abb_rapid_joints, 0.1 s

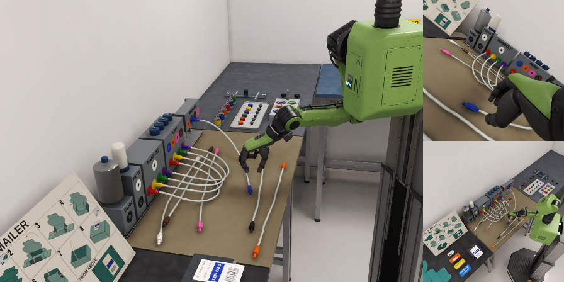R joints -28 25 132 -65 37, 352 -256 930, 10 1 -99, 96 -28 10, 27, tips 15 26 125, 24 68 126, 7 68 125, -10 40 66. Torso joints 829. Base. Camera 690 1109 1720, -13 -89 -43, -98 17 -6
MoveAbsJ [-27.8,25.3,132.2,-64.7,36.9], vmax, fine, tool0;
g_MoveTo 26.8;
Set_thumb [14.9,26.0,124.6];
Set_index [24.0,67.8,125.7];
Set_middle [6.7,67.6,125.5];
Set_ring [-9.8,40.1,65.7];
Set_torso [828.5];
Set_base [0.0,0.0,0.0];

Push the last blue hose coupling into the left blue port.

MoveAbsJ [-26.1,22.2,129.8,-63.9,33.7], vmax, fine, tool0;
g_MoveTo 24.9;
Set_thumb [14.9,27.0,124.6];
Set_index [24.0,65.8,125.7];
Set_middle [6.7,66.6,125.5];
Set_ring [-9.9,40.1,65.2];
